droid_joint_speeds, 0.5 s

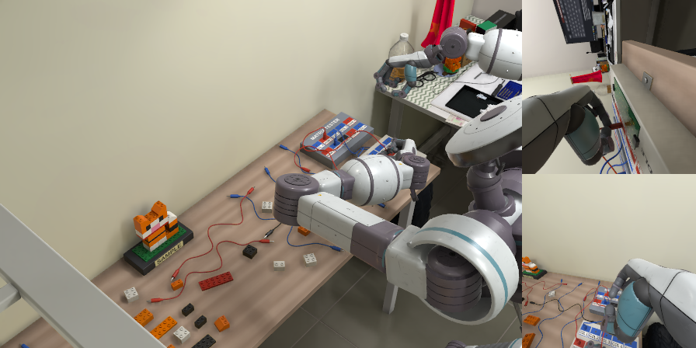R joints 103 91 -70 115 106 -47 30, 635 -398 273, 0 57 -82, 100 1 0, 6, tips 24 39 133, 26 77 135, 9 54 92. L joints 107 -1 -109 106 -3 -66 28, 608 -367 72, 89 -5 -45, 1 100 -8, 0, tips 22 -48 132, 28 -66 136, 9 -55 85. Torso joints 422. Camera -244 1157 1560, 50 -54 -68, -74 -67 -1

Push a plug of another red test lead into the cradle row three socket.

[0.00, 0.00, 0.00, -0.01, 0.00, 0.00, 0.00, 0.95, 0.000, 0.000, 0.000, 0.000, 0.000, 0.000, 0.000, 0.000, 0.000, -0.02, 0.00, -0.01, -0.02, -0.02, 0.01, 0.00, 1.00, 0.000, 0.000, 0.000, 0.000, 0.000, 0.000, 0.000, 0.000, -0.008, 0.000]
